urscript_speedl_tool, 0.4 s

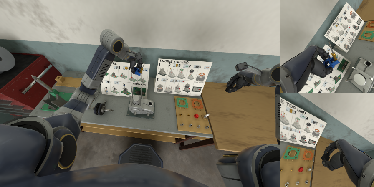R 477 392 305, 0 100 0, 47 0 88, 21, tips 15 27 124, 23 63 125, 6 64 125, -10 43 56, -22 42 51. L -26 384 438, 0 100 0, -58 0 -81, 28, tips 16 -24 124, 24 -67 126, 6 -67 125, -10 -43 56, -22 -42 51. Base. Camera 730, 0 82 57, 100 0 0

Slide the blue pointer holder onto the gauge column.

speedl(in_tool([0.001, 0.000, 0.000, 0.00, 0.00, 0.00]), a=5) # right
rq_move(238) # right
set_thumb([0.000, 0.000, 0.000]) # right
set_index([0.000, 0.000, 0.000]) # right
set_middle([0.000, 0.000, 0.000]) # right
set_ring([0.000, 0.000, 0.000]) # right
set_little([0.000, 0.000, 0.000]) # right
speedl(in_tool([-0.001, 0.000, 0.000, 0.00, 0.00, 0.00]), a=5) # left
rq_move(220) # left
set_thumb([0.000, 0.000, 0.000]) # left
set_index([0.000, 0.000, 0.000]) # left
set_middle([0.000, 0.000, 0.000]) # left
set_ring([0.000, 0.000, 0.000]) # left
set_little([0.000, 0.000, 0.000]) # left
set_base([0.000, 0.260, 0.000])
